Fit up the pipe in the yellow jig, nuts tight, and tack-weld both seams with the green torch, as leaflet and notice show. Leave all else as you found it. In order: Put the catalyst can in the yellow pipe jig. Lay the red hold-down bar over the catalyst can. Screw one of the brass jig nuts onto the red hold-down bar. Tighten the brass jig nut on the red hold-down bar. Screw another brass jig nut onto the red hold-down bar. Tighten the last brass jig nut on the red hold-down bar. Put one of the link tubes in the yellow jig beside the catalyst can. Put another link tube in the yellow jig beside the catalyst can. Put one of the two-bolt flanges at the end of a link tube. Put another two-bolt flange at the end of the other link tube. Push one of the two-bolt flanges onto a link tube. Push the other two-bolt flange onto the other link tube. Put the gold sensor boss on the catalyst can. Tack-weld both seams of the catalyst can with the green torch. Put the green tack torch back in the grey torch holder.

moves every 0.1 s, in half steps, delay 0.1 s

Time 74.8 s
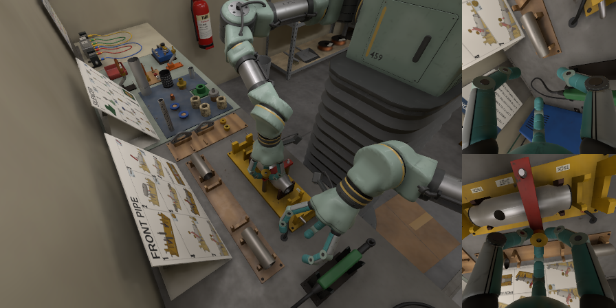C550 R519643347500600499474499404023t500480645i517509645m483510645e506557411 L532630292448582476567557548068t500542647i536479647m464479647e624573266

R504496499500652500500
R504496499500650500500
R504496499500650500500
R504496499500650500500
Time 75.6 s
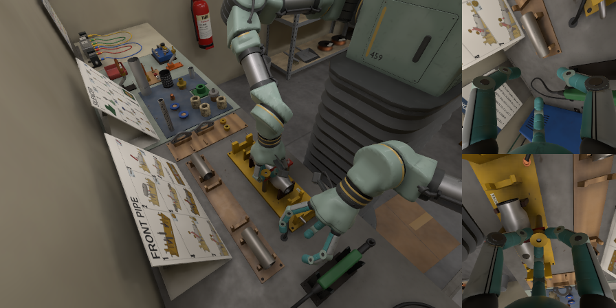C550 R519643347500600500404500529025t500480646i517510646m482510646e510544404 L532630292448582476567557548068t500542647i536479647m464479647e624573266

R504498501500476500500t500497499i503501499m498501499
R504500501500404502500
R504502501500368502500t500498500i502501500
R504500501500354502500m499501500
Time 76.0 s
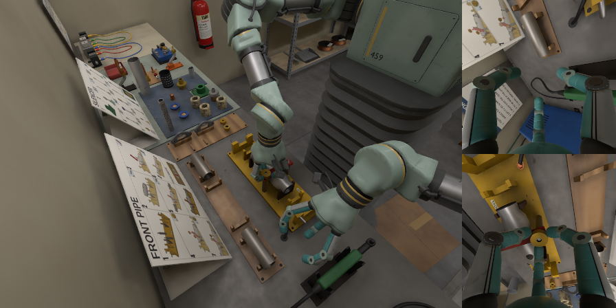C550 R519643347500600499403500522031t500477645i520511645m479511645e510543404 L532630292448582476567557548068t500542647i536479647m464479647e624573266

R504500501500350502500
R504500501500350502500t500499501i502501501m499501501
R504500501500350502500t500498501i502502501m498501501
R504500501500348502500
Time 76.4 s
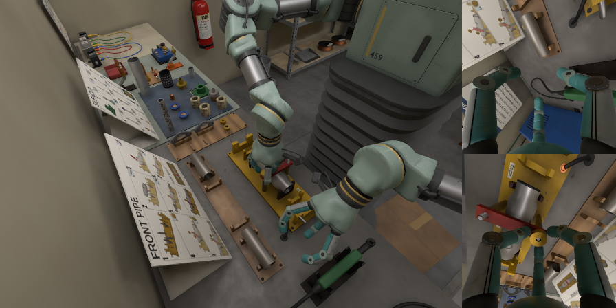C550 R519643347499600499415499447033t500475646i521512646m478512646e508550408 L532630292448582476567557548068t500542647i536479647m464479647e624573266

R504500499500348502500t500498500
R504498499500348502500i501501500
R504500499500350502500t500499500m499501500
R502498500500350502500
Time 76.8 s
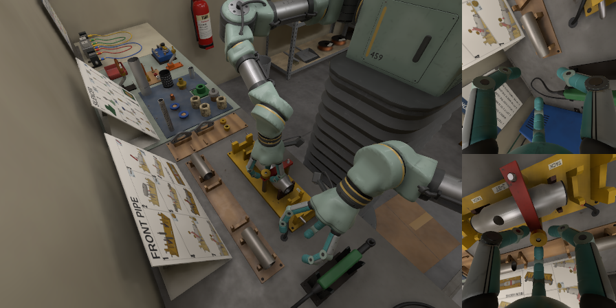C550 R519643347500600499480499402037t500473646i523513646m477513646e506556411 L532630292448582476567557548068t500542647i536479647m464479647e624573266

R504500499500350502500
R504500499500348502500
R504498499500348502500
R504498501500348502500
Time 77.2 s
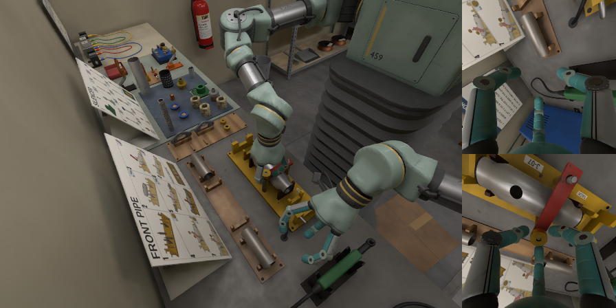C550 R519643347500600499556499417038t500473646i523514646m477513646e505562413 L532630292448582476567557548068t500542647i536479647m464479647e624573266

R504498501500348502500
R504500501500348502500
R504500501500348502500
R504500499500350502500
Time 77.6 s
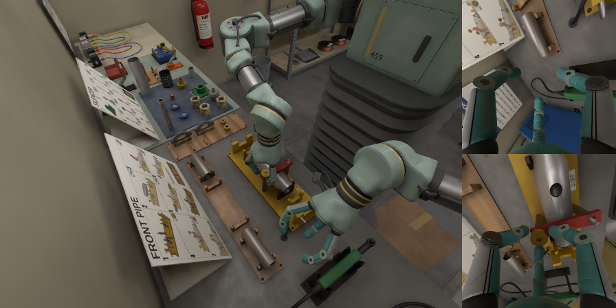C550 R519643347500600499599500483038t500473646i523514646m477513646e505568414 L532630292448582476567557548068t500542647i536479647m464479647e624573266

R504498499500350502500
R504498499500350502500
R506498499500348502500t500503500i497498500m503499500
R504500499500348502500t500504500m503498500
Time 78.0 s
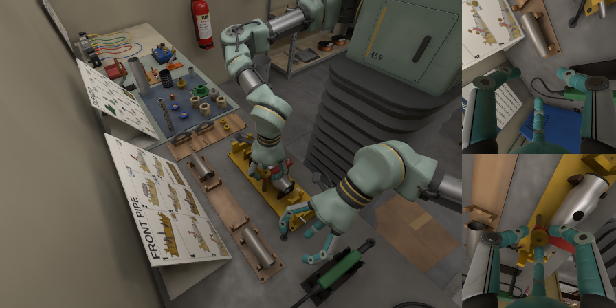C550 R519643347500600499587500550038t500473646i523514646m477513646e506573415 L532630292448582476567557548068t500542647i536479647m464479647e624573266

R506500499500356502500t500504500i496498500
R504498499500394500500t500504500i496498500m503498500
R504498501500436500500t500504500i496498500m503498500
Rm503498500
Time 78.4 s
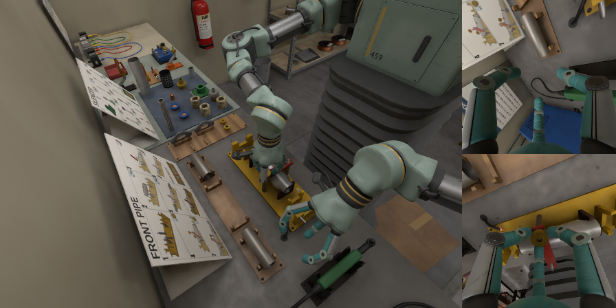C550 R519643347500600500529500596030t500478646i519512646m480512646e506577415 L532630292448582476567557548068t500542647i536479647m464479647e624573266

Rt500502499i497497499m502499499
Rt500507497i491493496m509496496
Rt500512494i486490491m515492492
R506500499500508500500t500514494i484490491m516492492
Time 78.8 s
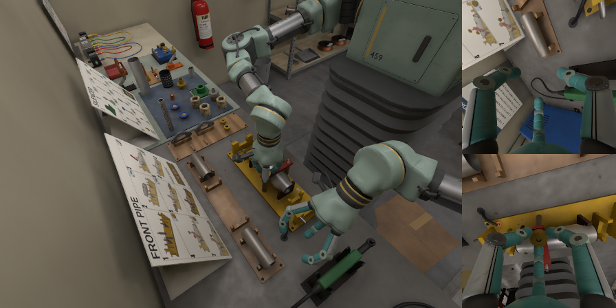C550 R519643347500600500517500599026t500479646i517511646m481510646e506578415 L532630292448582476567557548068t500542647i536479647m464479647e624573266

R506498499500546500500t500518491i479487487m521489488
R506498499500590500500i479487487m521489488
R504498499500626500500i478487486m521488487
R504498499500644500500m520487488
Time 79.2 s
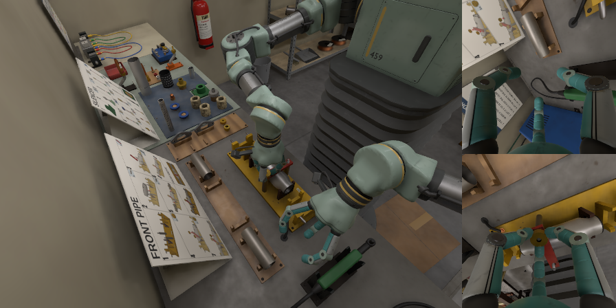C550 R519643347500600500542500591023t500480646i517509646m484511645e506577415 L532630292448582476567557548068t500542647i536479647m464479647e624573266

R504498499500650500500i477488486
R504496499500652500500t500520489i474487483m522485485
R504496499500652500500t500523487i471485480m525483482
R504496499500654498500t500525485i469483477m528482479
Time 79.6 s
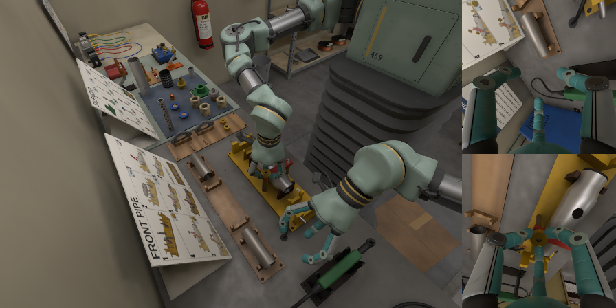C550 R519643347500600499594500535023t500481645i517509646m483510645e505572415 L532630292448582476567557548068t500542647i536479647m464479647e624573266

R504496499500654498500t500525486
R504496499500654498500t500524486
R506496499500654500500i469483477
R506496499500654500500t500522488i471485480m525483482
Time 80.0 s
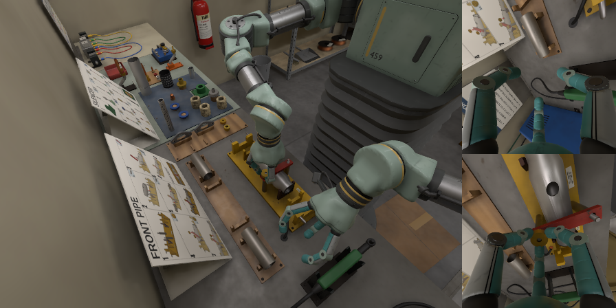C550 R519643347500600499590499456023t500481645i517509646m484510645e505566414 L532630292448582476567557548068t500542647i536479647m464479647e624573266

R504496499500654500500t500518491i475488485m520485487
R504496499500652498500
R504496499500636498500
R504496499500614500500
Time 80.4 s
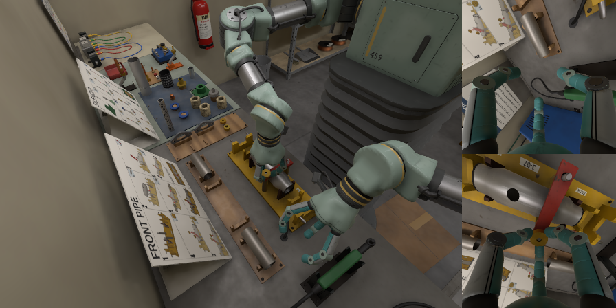C550 R519643347500600499530499405023t500481645i518508646m484511645e505561412 L532630292448582476567557548068t500542647i536479647m464479647e624573266

R506496499500576500500t500521489i471489482m521481484
R506496499500544500500t500524486i467489478m522478481
Rt500525486i465490477m523476480
Rm522475480
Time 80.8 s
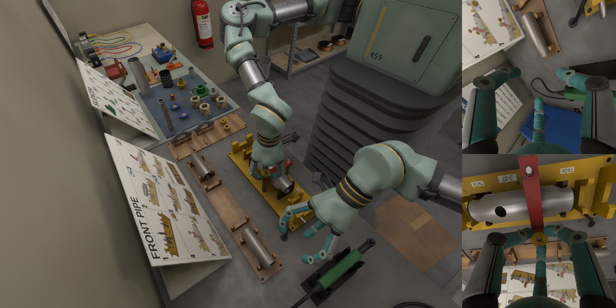C550 R519643347500600499490499400023t500481645i519506646m486513645e506557411 L532630292448582476567557548068t500542647i536479647m464479647e624573266

R506496499i464491477
hold
R506496499500504500500i464492477m521474480
R506496499500520500500
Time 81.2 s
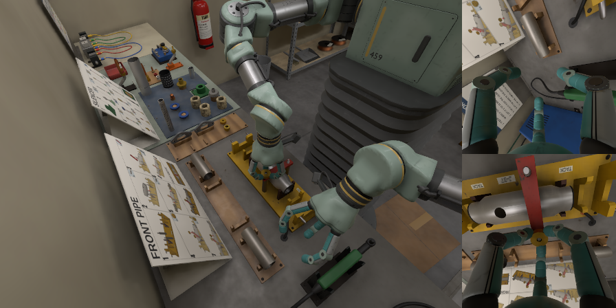C550 R519643347500600499489499401023t500481645i519506646m486513645e506557411 L532630292448582476567557548068t500542647i536479647m464479647e624573266

R506496499500534500500t501525486i463493477m521473480
R506496499498534500500
Rt501525486m520472480
hold
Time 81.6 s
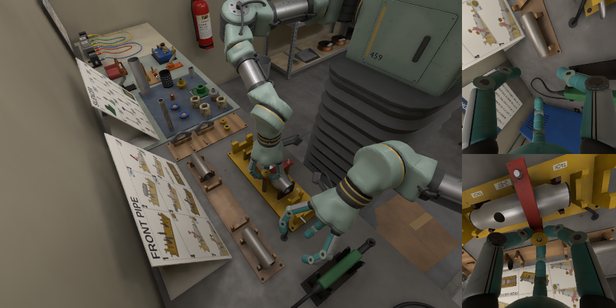C550 R519643347500600499477499403023t500481645i519506646m486513645e506556410 L532630292448582476567557548068t500542647i536479647m464479647e624573266

R504496499500506500500t501525485i463494476m520471479
Rt501525485i464495477m521470478
Rt501525485i466496478
Rt501519490i474494484m521477483
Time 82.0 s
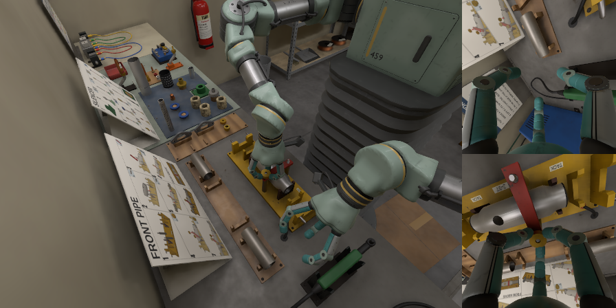C550 R520643347500600499473499404022t500481645i515506645m483513646e506556410 L532630291448582476567557548068t500542647i536479647m464479647e624573266

Rt500507497i491498496m507492496
Rt500499500i501500500m500501500
Rt500498500i502501500m498501500
Rt500497500i502502500m497501500
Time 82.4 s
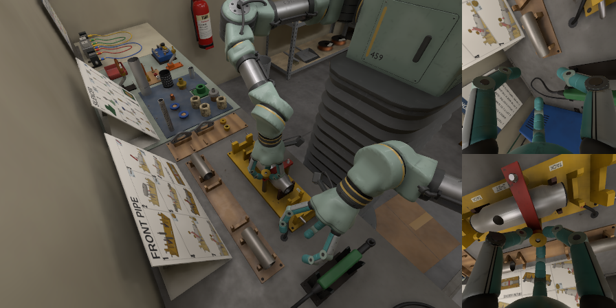C550 R519643347500600499472499404026t500479646i518506646m483514646e506556410 L532630292448582476567557548068t500542647i536479647m464479647e623573266

Rm497501500
Ri500502499m498500500
Rm499500500
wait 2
R504486501
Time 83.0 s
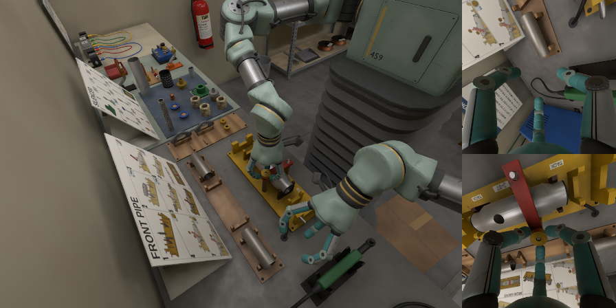C550 R519643347500600499472499404031t500476646i521508645m480515646e506555410 L532630292448582476567557548068t500542647i536479647m464479647e623573266

R502470508500494500500t500497500i503504500m497501500
R493460539500476500500t500496501i504506501m496501501
R482458577500452502500i504506501m496500500
R470468619500428502500t500497500i503503501m497500500
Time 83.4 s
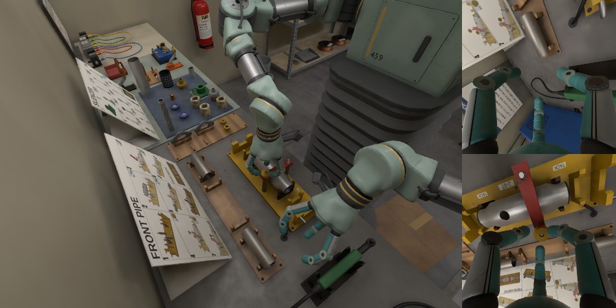C550 R518639350500600499477499403038t500473646i523512645m477515646e506553412 L532630291448582476567557548068t500542647i536479647m464479647e624573266

R458478645500410502500t500498500
R447490658500400500500
R440502662502396500500
R435510661502396500500
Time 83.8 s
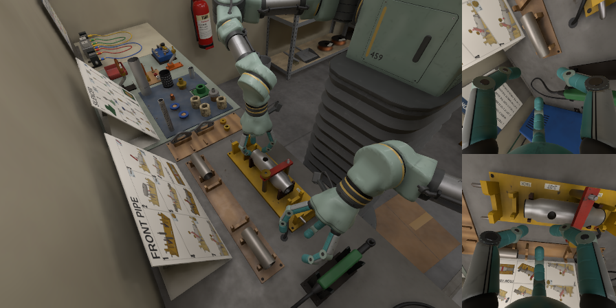C550 R511636371500600498523498403042t500471646i525514646m475515646e500553433 L532630292448582476567557548068t500542647i536479647m464479647e623573266

R433518659502396501500
R433522657502394501500
R431530658502394501500
R432542655500394502500
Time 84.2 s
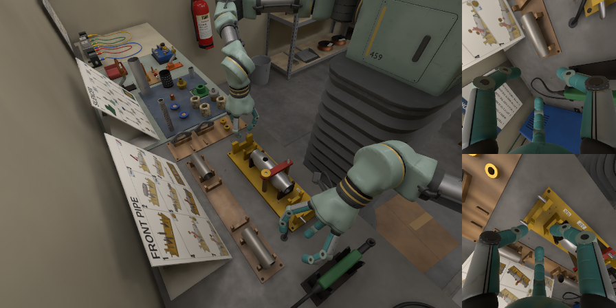C550 R500638396500600499571499430042t500471647i525514646m475515646e501559461 L532630292448582476567557548068t500542647i536479647m464479647e624573266

R435556652500394502500
R438568646500396502500
R442574638502398501500
R451570624502408501500
